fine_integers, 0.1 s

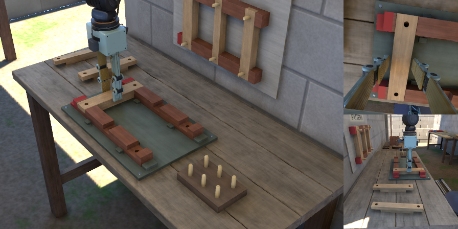R 761 262 866, 0 0 -100, 0 -100 0, 64. Camera 74 -920 1693, 52 64 -57, 78 -63 0
76095,26190,86617,-31409,18,-41,6351

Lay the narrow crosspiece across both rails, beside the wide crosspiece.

76231,26849,89693,-31412,86,-25,6347
